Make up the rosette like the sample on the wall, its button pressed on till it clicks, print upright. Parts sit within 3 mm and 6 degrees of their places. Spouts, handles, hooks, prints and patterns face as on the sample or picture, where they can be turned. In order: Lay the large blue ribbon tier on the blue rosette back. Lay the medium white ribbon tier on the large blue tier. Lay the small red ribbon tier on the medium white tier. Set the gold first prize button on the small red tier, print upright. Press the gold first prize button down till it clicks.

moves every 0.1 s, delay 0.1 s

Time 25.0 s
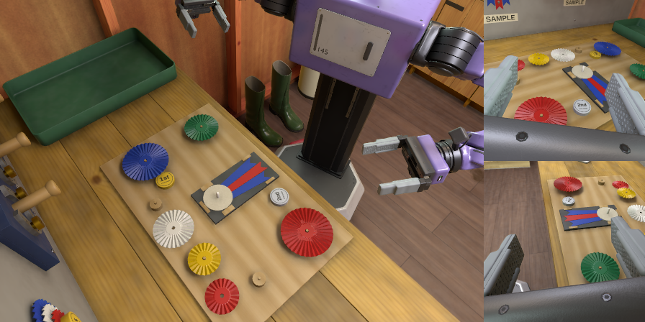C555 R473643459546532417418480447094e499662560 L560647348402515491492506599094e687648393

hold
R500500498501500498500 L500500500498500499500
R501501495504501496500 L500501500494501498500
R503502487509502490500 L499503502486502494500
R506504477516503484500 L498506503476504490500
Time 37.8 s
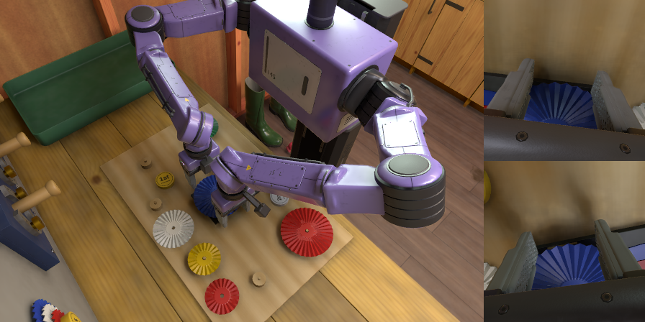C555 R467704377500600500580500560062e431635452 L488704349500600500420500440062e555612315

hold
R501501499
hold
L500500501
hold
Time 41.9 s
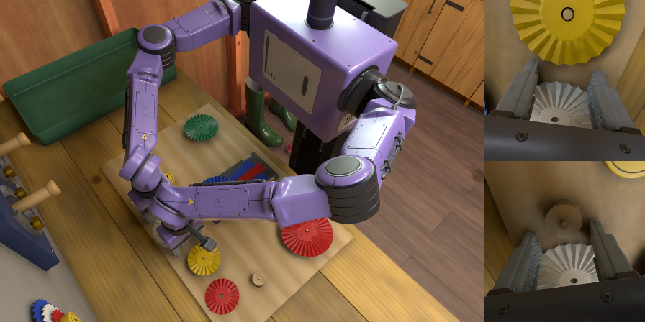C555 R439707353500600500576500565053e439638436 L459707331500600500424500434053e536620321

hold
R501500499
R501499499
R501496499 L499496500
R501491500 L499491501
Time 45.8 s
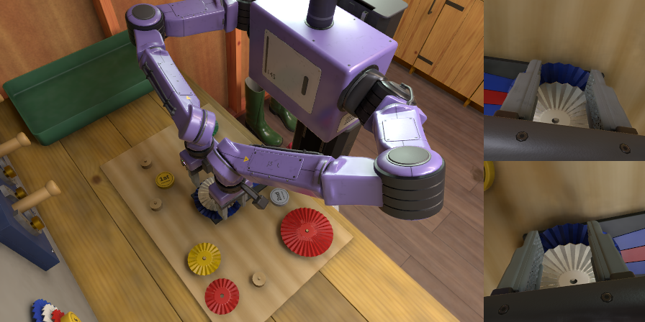C555 R469700375500600501578500562048e432633449 L487700352500600500421500438048e554609317

R501510499 L499510500
R501508499 L499508500
R501505500 L500505501
hold
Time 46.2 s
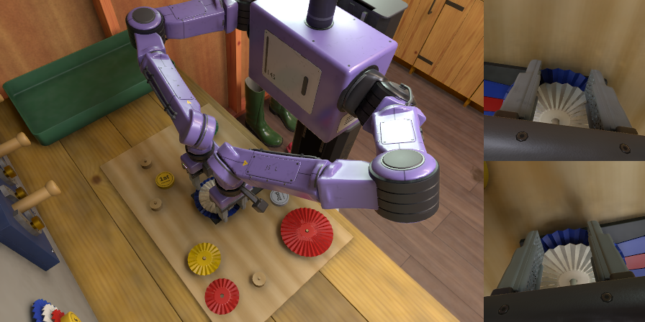C555 R469703375500600501578500562048e432634449 L487703352500600500421500438048e553610316

hold
hold
R499500501 L501499498
R498498503 L502498497
R498493503 L503493496
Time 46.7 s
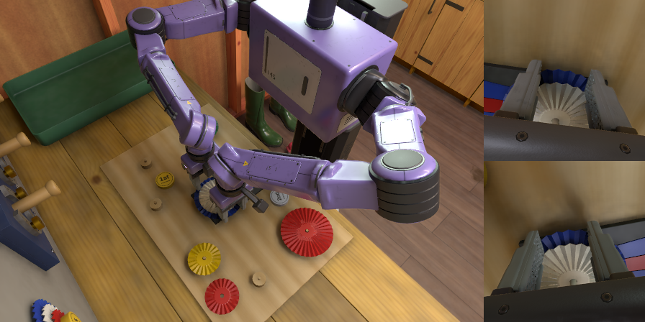C555 R468703376500600500578500562048e432634450 L488703351500600500422500438048e554610316

R498485502 L502487498
R498472502499500500500 L500479497499502500500e509495500
R497461504499500501500 L499475493499505500508
R493459509497500502500 L497480479496512501500
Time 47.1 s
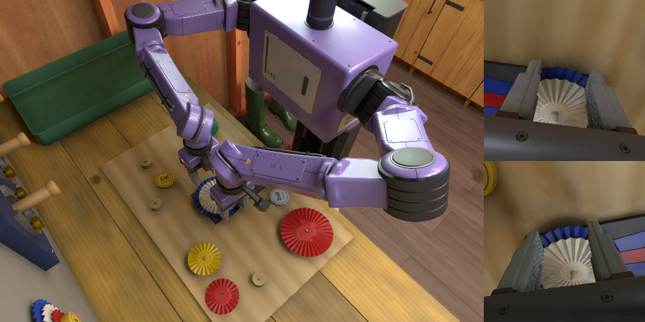C555 R468694377500600499578501562048e431630452 L488696350500600499420499440050e557608316

R487466515496500503500 L496488464492521502518
R480479523493500505500 L494496447487531503500
R474490528492500506500 L492498434484539502512
R471497532491500507500 L491499427481543500500e520520490
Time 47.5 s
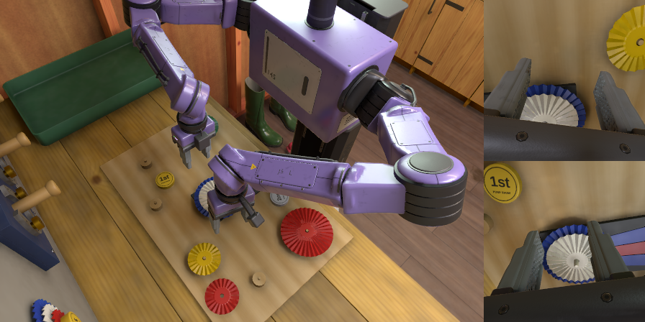C555 R461685384494599492578510562048e428625464 L485693333494599488405491471080e563611314

R471499533491500508500 L490499424479545498510
R471499533490500508500 L491499426479542497500
R471499533490500508500 L492500433480538496504
R471500533491500507500 L494505448484529496500
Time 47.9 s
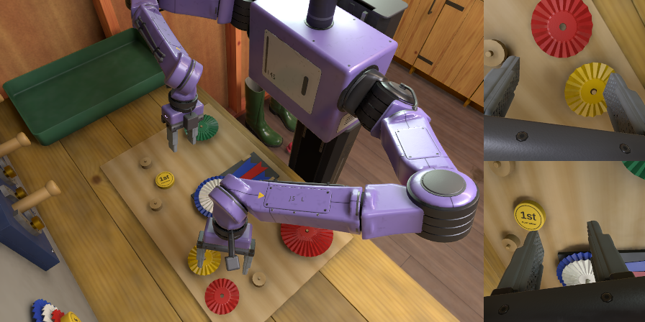C555 R451684396484597479576525560048e426626484 L482693307485594469403493525094e569617311

R473500531492500507500 L495511464488521496500
R478499526493501506500 L497519480493512498500
R483499519495501505500 L499523491
R490499512497500503500 L500521498e497509498
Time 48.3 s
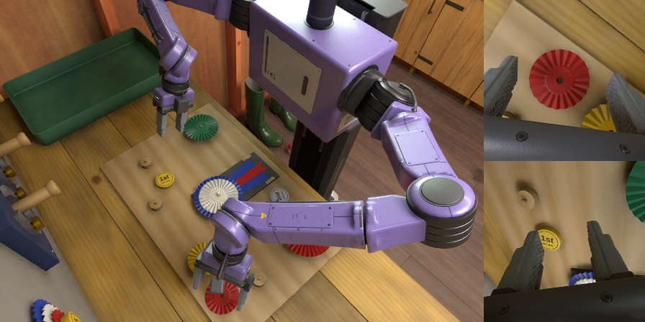C555 R443684405478593471574535557048e429628499 L480697298482591463410500543094e570620310

R495500505 L500515500e497509498
L500508500
hold
R500500500
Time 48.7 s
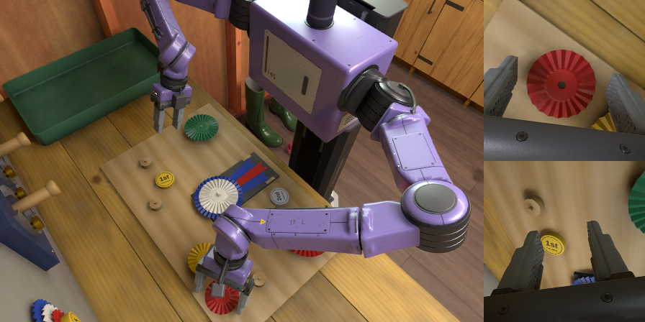C555 R441684407476592469573538556048e430629504 L481703297482591462410500544094e569623310

hold
hold
L500503500499500500500
L500506500
L500508500
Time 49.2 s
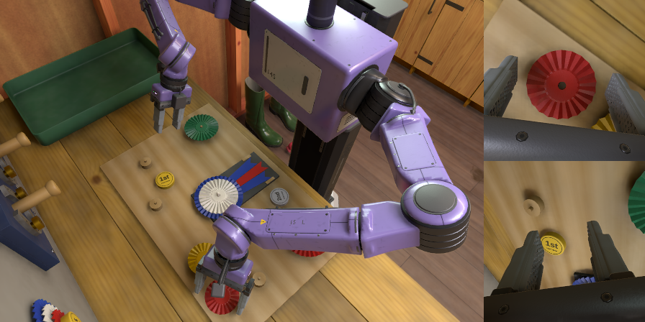C555 R441684407476592469574538556048e430629504 L481703297482591462410500544094e569623310

L500507500
L500505500
hold
hold
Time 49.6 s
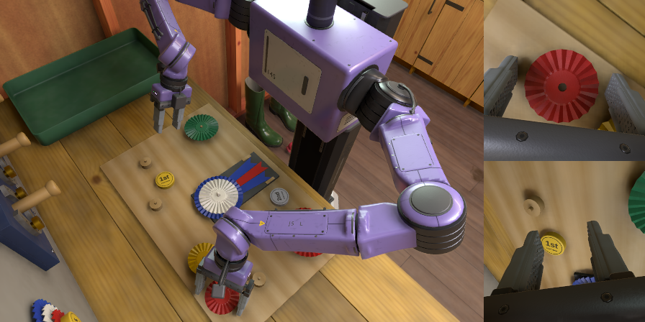C555 R441684407476592469574538556048e430629504 L480706297482590461410500544094e568624310

L500500500500500500481
hold
hold
hold
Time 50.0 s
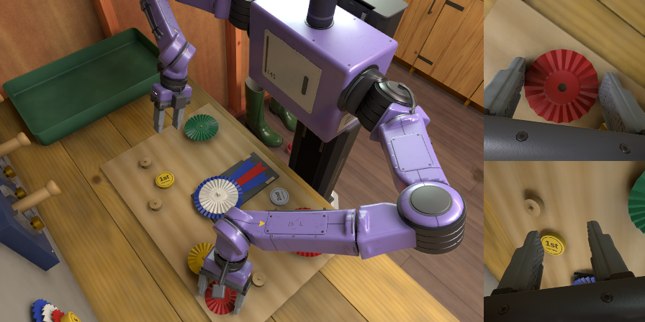C555 R441684407476592469574538556048e430629504 L480706297482590461410500544079e568624310

L500499501500500500494
L500496501
L500491500
L500483500
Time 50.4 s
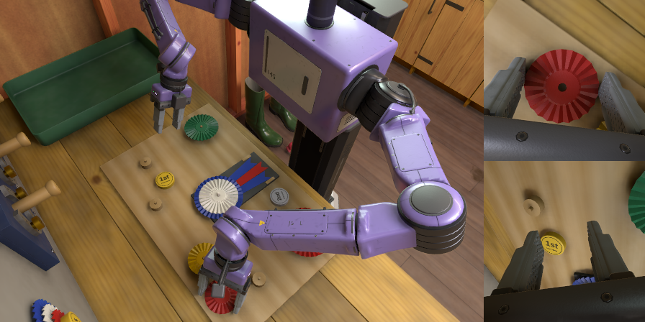C555 R441684407476592469574538556048e430629504 L480705297482590461410500544079e568623310

L500477500
L500475500
L501478500
L500486500
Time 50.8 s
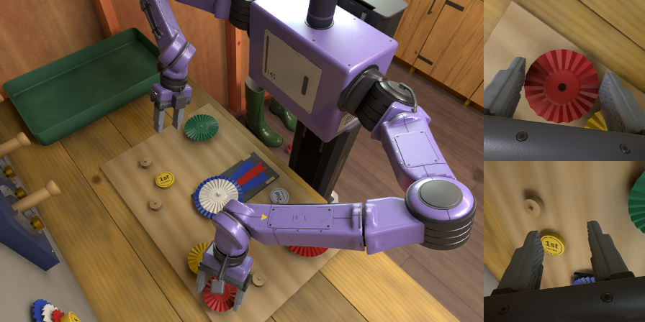C555 R441684407476592469574538556048e430629504 L480696297481590461410500544079e570620310

L500493500
hold
hold
hold
L500497506500501500500
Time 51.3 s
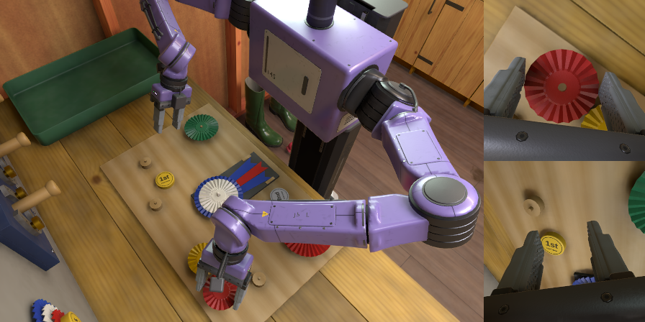C555 R441684407476592469574538556048e430629504 L480694297482590461410500544079e570619311

L499495513500504500500
L497492527500508500500e503500500
L495492542500513500500
L494495557500517500500
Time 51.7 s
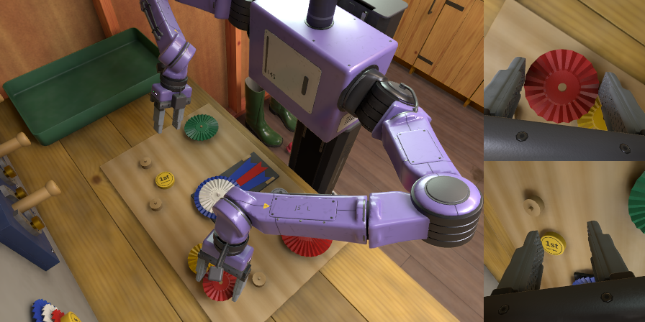C555 R441684407476592470574538556048e430629504 L480692306478590463414500551079e571619311

L493498567500520500500
L493500573501522500500
L493500575501523500500e480493504
L493500575501523500500e476495504
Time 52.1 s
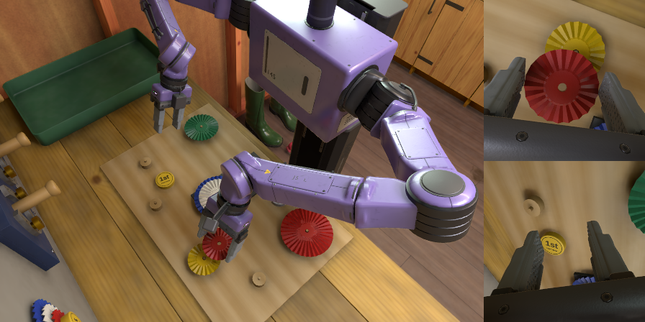C555 R441684407476592469574538556048e430629504 L478692331469590470430500572079e566615312

L493501574500523500500e470494506
L493502568500521500500e467494508
L494503558501518500500e471494508
L496506542501513500500e477499506
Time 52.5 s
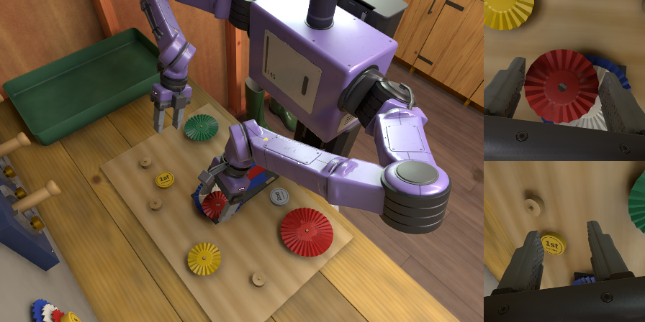C555 R441684407476592469574538556048e430629504 L476692355463590478451501587079e555613315

L498508527501508500500e483503504
L499507513
L500505505
hold
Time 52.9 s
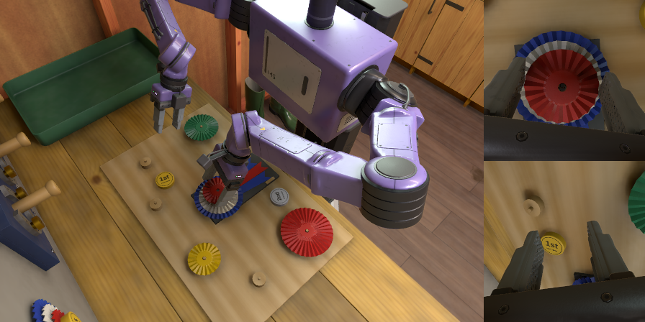C555 R441684407476592469574538556048e430629504 L475694362461590482457500591079e550614316

hold
hold
L500502499500501500500
L500503498
L500505498
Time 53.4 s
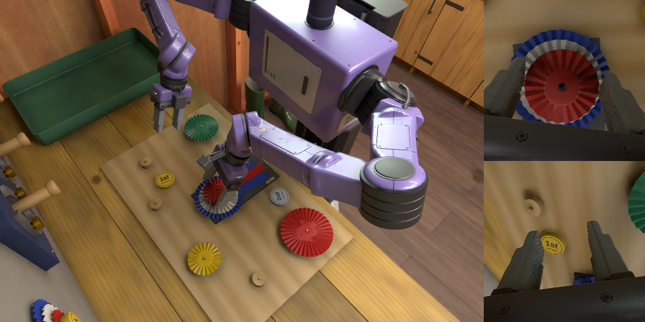C555 R441684407476592469574538556048e430629504 L475695362461590482458500591079e550614316

L500506499
L500507500
L500508500
L501508500
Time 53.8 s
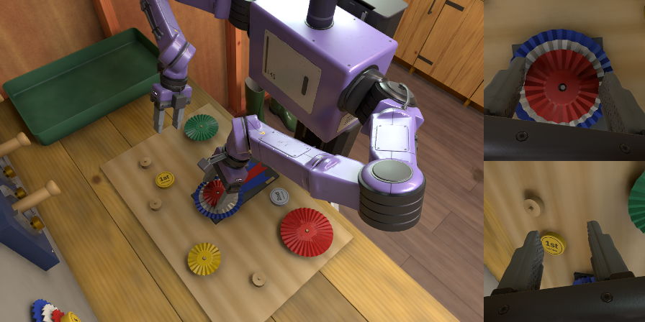C555 R441684407476592469574538556048e430629504 L475698362461590482458500591079e550615316

L500509500
hold
hold
hold
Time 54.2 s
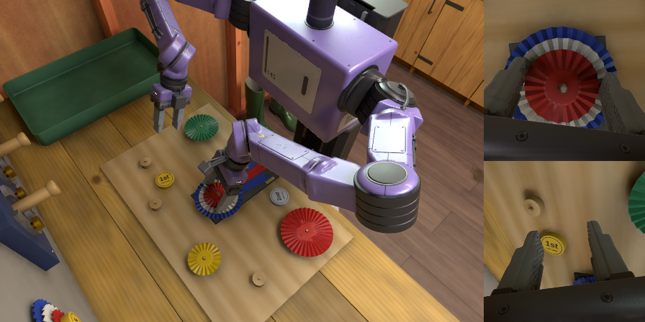C555 R441684407476592469574538556048e430629504 L475700362461590482458500591079e549617315

L501500500500500500510
hold
L500499500
L500494500
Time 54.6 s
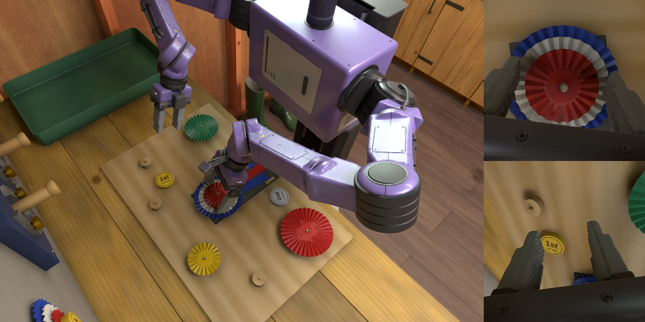C555 R441684407476592469574538556048e430629504 L475700362461590482458500591089e549617315

L500486500
R500500499500499501500 L502473498e513488500
R500500496502497502504 L504462495499500499500e518485500
R499499490505490505500 L510463486
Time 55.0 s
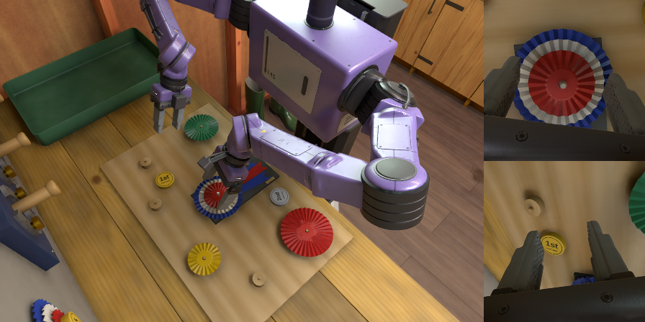C555 R441684407476592470572538557050e430629503 L476692361461590482458500591089e553613315

R498499482509483508507 L518472477498500498500
R498500473513475512500 L527485466498499497500
R497500466516469515505e494483448 L533494457497499496500
R496500463519465516500 L537499452497499496500
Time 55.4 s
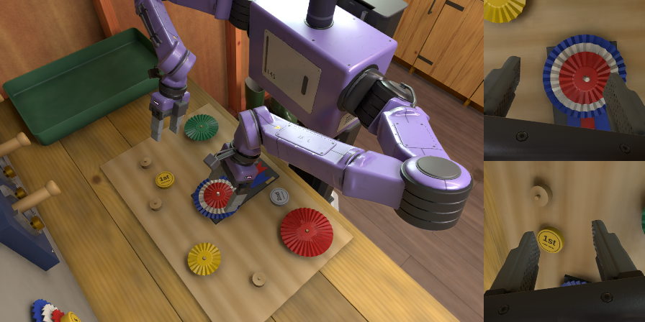C555 R440684400472593475554537576062e428626495 L482684353464591480458503591089e563611314

R496500462521464516505 L539501449497499496500e563527496
R496503462521464514500 L540501449497499496500e563532501
R497508464521465513500 L540501450496499496500e561534506
R496518469518470511500 L539500451496498496500e555533511
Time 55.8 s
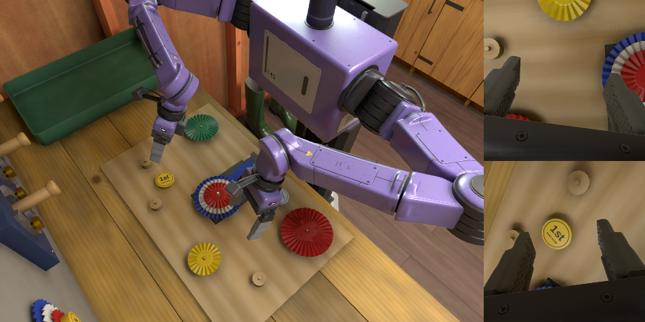C555 R438686385464592486503516599067e429617469 L498684332468592476457509590089e591623312

R497527475515476508503 L536500454496498496500
R498532484510485505500 L530500462497499496500
R499533492505492502500 L523501471498499497500
R499526498 L514501482
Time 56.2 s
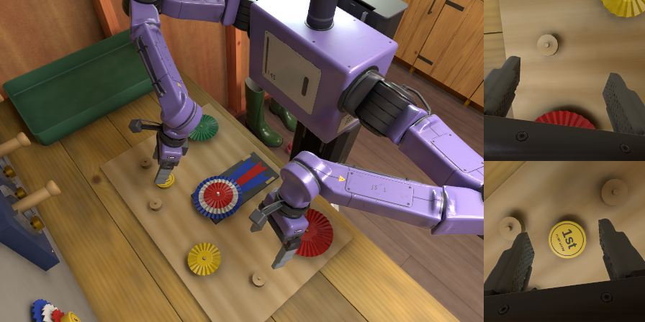C555 R437696378459591492480500598070e431619457 L509684318472592472457514589089e606633317

R499517500500499500500 L507500490499499499500
R500508500
hold
R500501500
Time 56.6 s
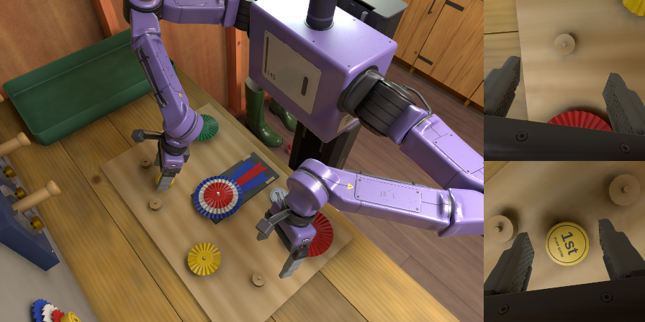C555 R437700377459591491479500598070e431621456 L510684315473592472456515589089e608635318

hold
hold
R500505501
R500510501
R500513501
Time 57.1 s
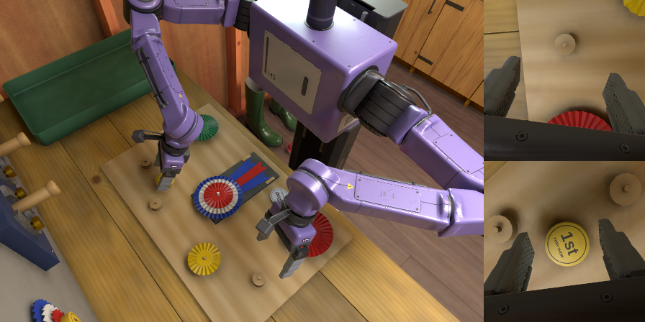C555 R437702378459591491479500598070e431622456 L510684315473592471456515589089e608635318

R500512500
R500508500
hold
hold
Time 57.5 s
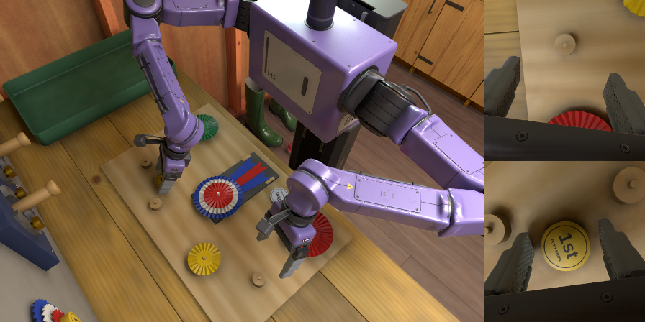C555 R437705378459591491479500598070e431624455 L510684315473592471456515589089e608635318

R500500500500500500473
hold
hold
hold
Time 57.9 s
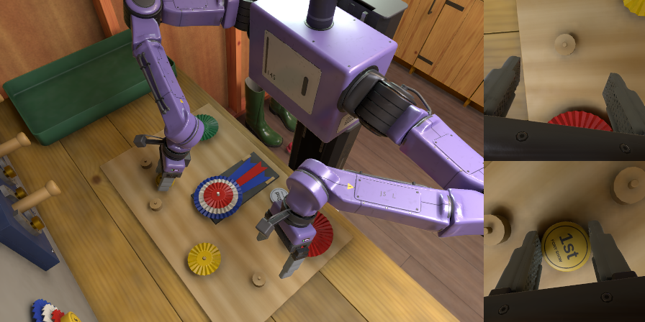C555 R437705378459591491479500598050e431624455 L510684315473592471456515589089e608635318

R500499500
R500496500
R500491500500500500490
R500483501
R500477501
R500475500
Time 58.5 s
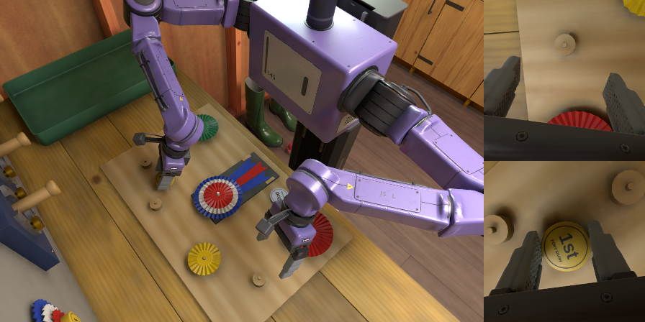C555 R437703378459591491479500598050e431623456 L510684315473592471456515589089e608635318

R500478500
R500486500
R500493500
hold
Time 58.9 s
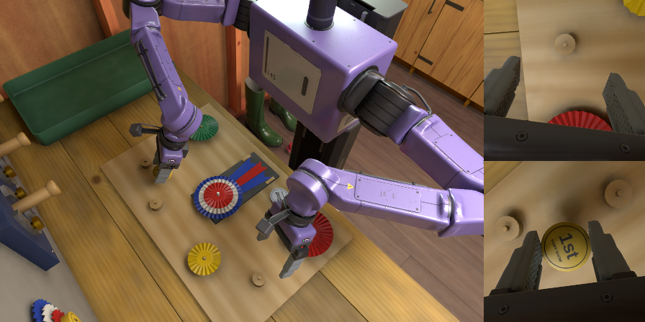C555 R437695378459591491479500598050e431618457 L510684315473592471456515589089e608635318

hold
hold
R504497498500495501500
R508494496500489501500
R517492492500477500500
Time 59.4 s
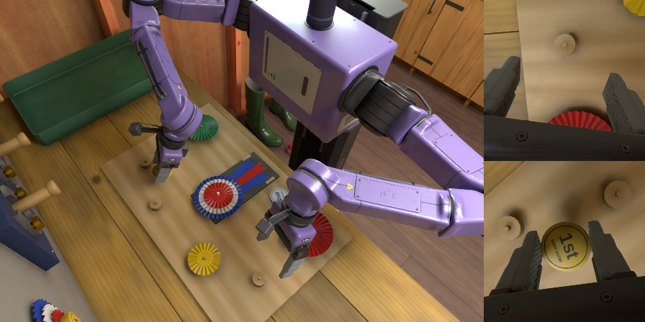C555 R438694377459591490476500597050e432618457 L510684315473592471456515589089e608635318

R526492489500466500500
R536495485500454500500
R543498483500445500500
R547499482500440499500
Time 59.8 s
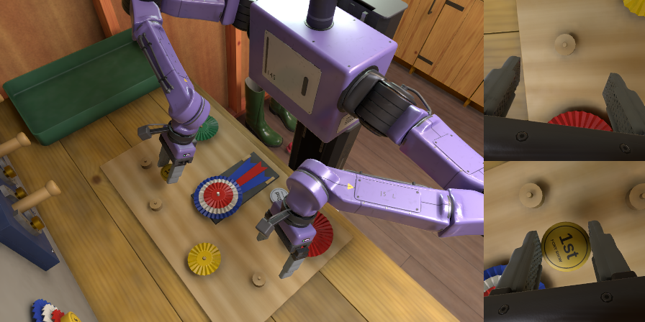C555 R448691373467591474436499577050e431617460 L510684315473592471456515589089e608635318

R549500482500439499500
R549500483499438499500
R549500483499439499500
R544501485499444499500
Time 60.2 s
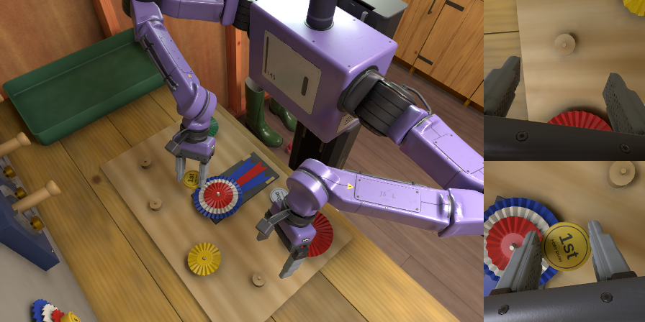C555 R465691366495591459401499512050e430620460 L510684315473592471456515589089e608635318

R538502487499452500500
R527505492500466500500
R518507495500478499500
R509507498500489499500
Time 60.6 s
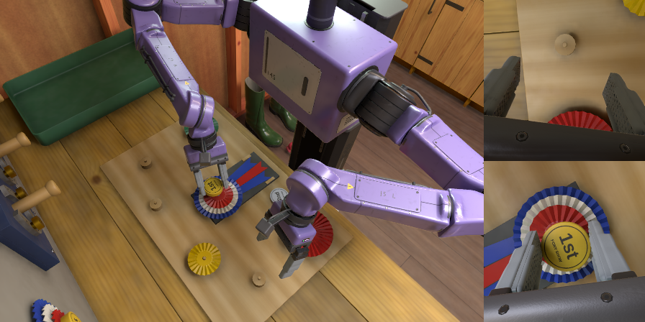C555 R478693362517591462409499458050e431624455 L510684315473592471456515589089e608635318

R503505499
hold
R500501500
hold
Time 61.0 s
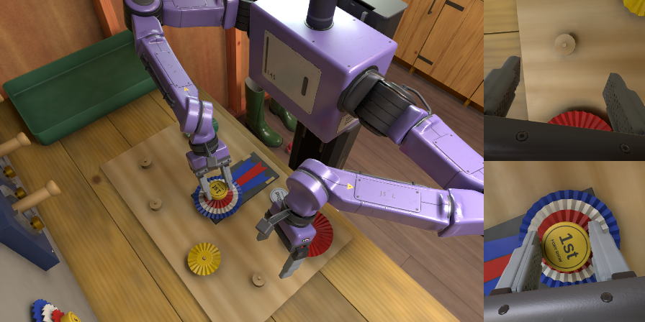C555 R479694361520591463412500452050e431625455 L510684315473592471456515589089e608635318

hold
R500502500
R500505500
R500506500
R500506500
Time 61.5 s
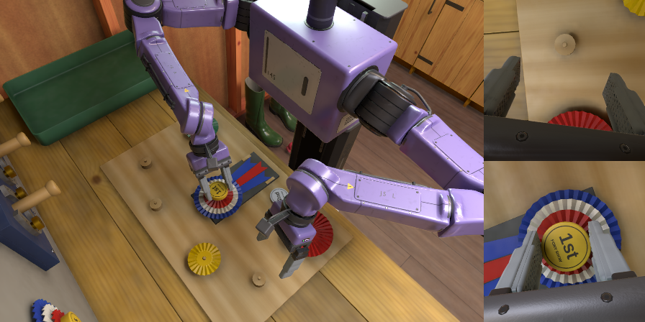C555 R479696361520591463412500452050e431626454 L510684315473592471456515589089e608635318

R500505500
R500505500
R500504500
R500505500
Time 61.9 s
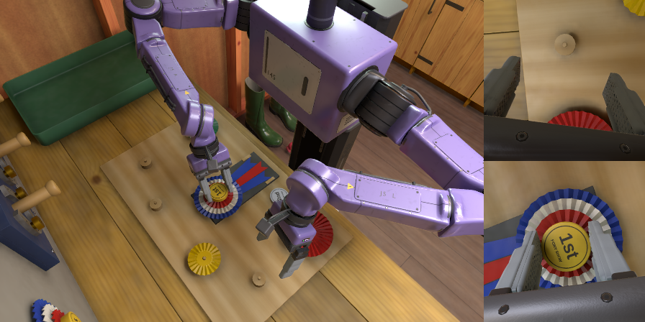C555 R479697361520591463412500452050e431626454 L510684315473592471456515589089e608635318

R500505500
hold
hold
hold
R500500500500501500510
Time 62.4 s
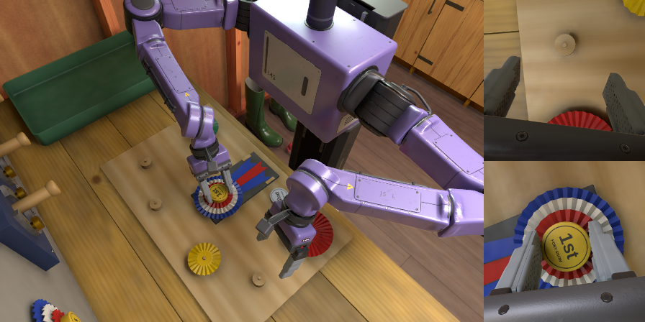C555 R479698361520591463412500452050e431627454 L510684315473592471456515589089e608635318

hold
hold
hold
R500499501503500502500
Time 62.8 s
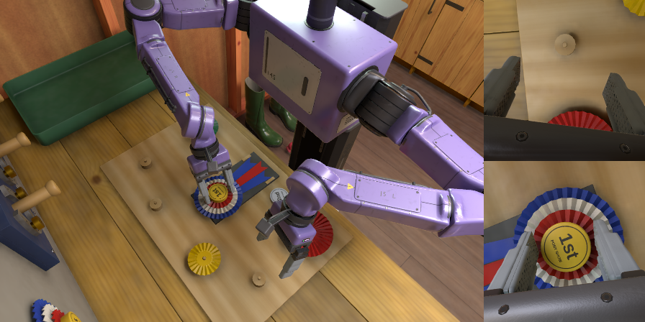C555 R479698361520591463412500453060e431627454 L510684315473592471456515589089e608635318

R499497502509500505500
R499495502514500508500
R499493503517500509500
R499493503517500510496
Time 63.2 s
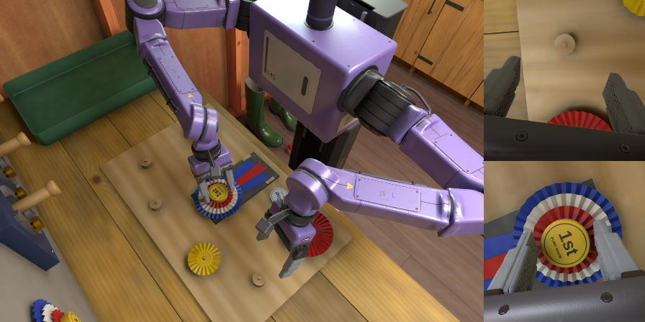C555 R479697362513596476412500453060e435621447 L510684315473592471456515589089e608635318

R498495504517500510500
R498498503516500509469
R499501503513500507500
R500504501509500505497
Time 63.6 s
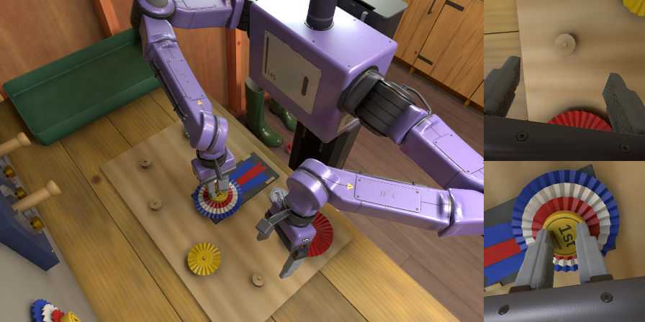C555 R478696363503600494412500453025e441617440 L510684315473592471456515589089e608635318

R500505501
R499507501
R499509501
R500512501
